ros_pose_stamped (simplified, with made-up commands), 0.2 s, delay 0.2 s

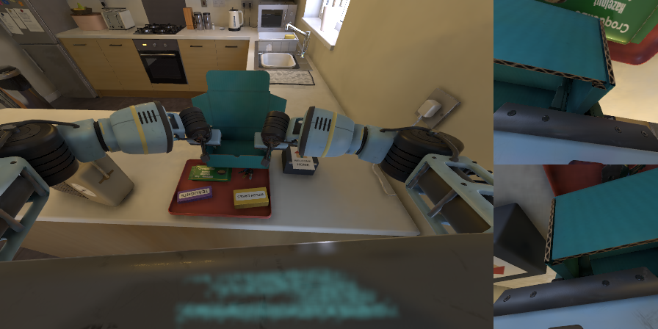R 574 -116 63, 48 -5 -87, 10 99 0, 9. L 607 113 65, 50 -5 -87, 11 99 1, 25. Base. Head -3 49. Camera 98 -4 525, 66 -4 -75, -6 -100 0
right_pose: {position: {x: 0.5735, y: -0.1155, z: 0.0627}, orientation: {x: 0.050, y: 0.967, z: -0.012, w: 0.250}}
right_gripper: {position: 0.0092}
left_pose: {position: {x: 0.6068, y: 0.1134, z: 0.0654}, orientation: {x: 0.053, y: 0.965, z: -0.010, w: 0.258}}
left_gripper: {position: 0.0249}
base: {forward: 0.0000, left: 0.0000, turn_left: 0.000}
head: {pan: -0.056, tilt: 0.854}

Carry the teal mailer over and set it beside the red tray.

right_pose: {position: {x: 0.5723, y: -0.1152, z: 0.0637}, orientation: {x: 0.051, y: 0.966, z: -0.010, w: 0.253}}
right_gripper: {position: 0.0078}
left_pose: {position: {x: 0.5979, y: 0.1137, z: 0.0811}, orientation: {x: 0.053, y: 0.963, z: -0.010, w: 0.263}}
left_gripper: {position: 0.0302}
base: {forward: -0.0002, left: 0.0000, turn_left: 0.000}
